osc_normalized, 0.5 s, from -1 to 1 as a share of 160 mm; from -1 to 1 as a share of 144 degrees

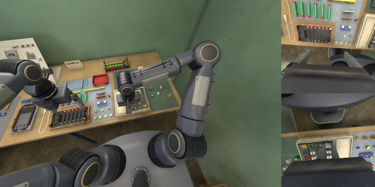R 307 -6 56, -1 0 -100, -1 100 0, 17. L 301 265 178, 0 0 -100, 0 -100 0, 110. Base. Head -12 57. Camera 40 -13 607, 53 -11 -84, -20 -98 0

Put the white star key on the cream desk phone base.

[0.000, -0.004, -0.011, 0.000, 0.000, 0.000, 0.41, 0.000, 0.000, 0.000, 0.000, 0.000, 0.000, -1.00, 0.000, 0.000, 0.000, 0.000, 0.000]
